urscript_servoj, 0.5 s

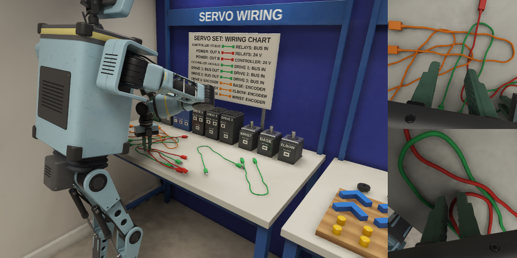R joints 82 18 -113 121 60 -79 43, 234 -51 24, -3 -5 -100, 92 -39 -1, 14. L joints 109 30 -106 124 71 -70 69, 393 67 194, 27 -14 -95, -47 -88 0, 34. Torso joints 498. Base. Camera -543 -988 566, 73 60 -34, 64 -77 2
servoj([1.4284, 0.3078, -1.9647, 2.1092, 1.0525, -1.3835, 0.7587]) # right
rq_move(223) # right
servoj([1.8938, 0.5318, -1.8417, 2.1568, 1.2342, -1.2194, 1.2102]) # left
rq_move(177) # left
set_torso([0.498])
set_base([0.000, 0.000, 0.0000])

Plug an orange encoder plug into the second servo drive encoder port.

servoj([1.4495, 0.3181, -1.9438, 2.1474, 1.0705, -1.4019, 0.7709]) # right
rq_move(203) # right
set_base([0.000, 0.000, 0.0002])
